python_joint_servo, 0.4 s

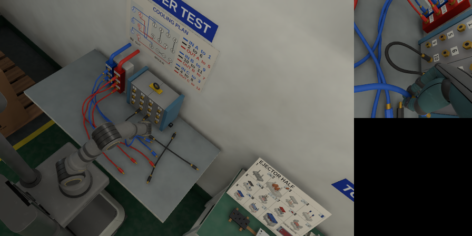R joints 30 31 19 112 38 23 -104, 493 -30 87, 6 -20 -98, 61 78 -13, 0, tips 11 30 104, 18 39 104, 4 47 106. Torso joints 575. Base. Camera -76 -409 1392, 50 19 -84, 61 -77 19
arm.servo_j([0.519, 0.534, 0.336, 1.961, 0.670, 0.405, -1.822])
arm.gripper.move(0.000)
arm.move_thumb(0.011, 0.030, 0.104)
arm.move_index(0.018, 0.039, 0.104)
arm.move_middle(0.004, 0.047, 0.106)
torso.move(0.575)
base.move(0.000, 0.000, 0.000)

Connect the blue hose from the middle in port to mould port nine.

arm.servo_j([1.182, 0.697, 0.814, 2.137, 0.970, -0.104, -2.048])
arm.move_thumb(0.014, 0.045, 0.098)
arm.move_index(0.016, 0.028, 0.099)
arm.move_middle(0.004, 0.042, 0.103)
